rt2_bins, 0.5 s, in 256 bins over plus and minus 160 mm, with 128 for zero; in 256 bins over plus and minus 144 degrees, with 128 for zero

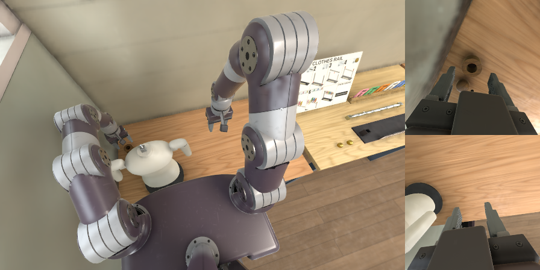R 362 -181 309, 3 0 -100, 2 -100 0, 48. L 531 305 79, 0 0 -100, 34 -94 0, 68. Base. Camera 7 -17 908, 48 -13 -87, -27 -96 0

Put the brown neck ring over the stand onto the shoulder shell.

0 128 128 128 128 128 128 124 126 128 116 128 128 128 71 128 128 128
